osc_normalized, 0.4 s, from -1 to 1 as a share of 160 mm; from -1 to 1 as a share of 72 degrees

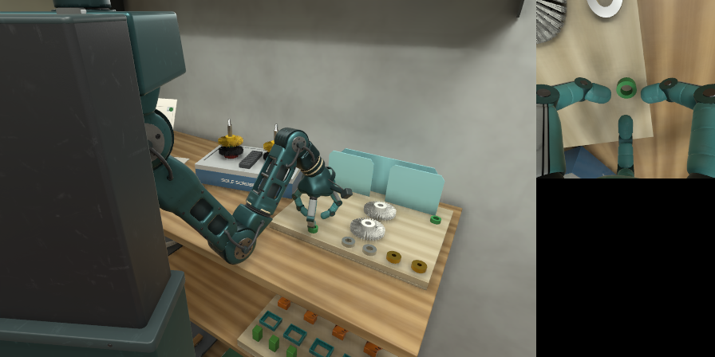R 364 -316 858, 0 0 -100, -32 95 0, 38, tips 0 -27 136, 24 14 136, -24 14 136. Base. Camera -393 -259 1366, 89 8 -45, 9 -100 0

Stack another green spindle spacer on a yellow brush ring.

[-0.002, 0.005, -0.045, 0.000, 0.000, 0.000, 0.48, 0.000, 0.000, 0.000, 0.000, 0.000, 0.000, 0.000, 0.000, 0.000, 0.000, 0.000, 0.000]
